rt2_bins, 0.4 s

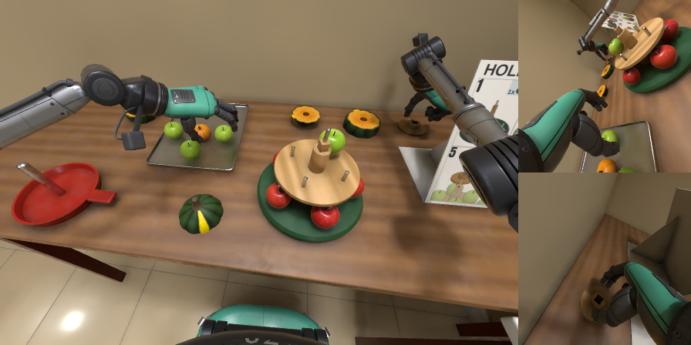R 690 -445 54, 25 -8 -96, -17 -98 4, 50, tips 15 14 125, 23 79 125, 7 79 125, -10 40 66, -21 39 59. L 501 136 116, 33 -15 -93, -33 91 -26, 71, tips 15 -4 125, 24 -89 125, 6 -89 125, -10 -40 66, -21 -39 60. Base. Head 4 44. Camera 134 6 431, 62 5 -78, 7 -100 -1

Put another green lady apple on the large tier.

0 128 128 128 128 128 128 121 128 128 128 128 128 128 128 128 128 128 128 128 128 128 128 137 187 109 127 127 173 68 128 128 128 128 128 128 128 128 128 128 128 128 128 128 128 128 128 128 128 128
